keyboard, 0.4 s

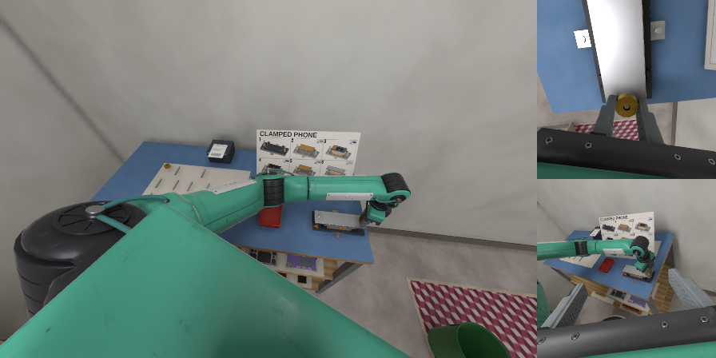R 511 186 3, -46 45 77, 89 18 42, 110. L 368 636 325, 0 100 1, 40 -1 92, 27. Base. Head 30 50. Camera 1558, 0 77 64, 100 0 0

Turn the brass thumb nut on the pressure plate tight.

L> a1 w1 e17 x12
